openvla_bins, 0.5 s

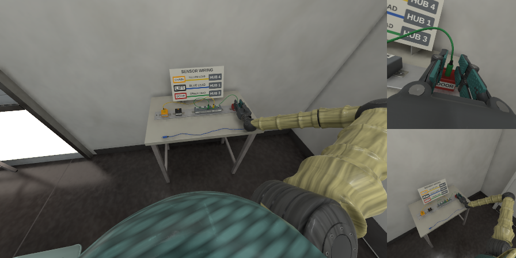R 339 -195 986, -12 -74 67, 99 -9 9, 27. Base. Camera 669, 0 -67 -74

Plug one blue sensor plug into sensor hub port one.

128 133 116 125 133 127 62 128 128 128
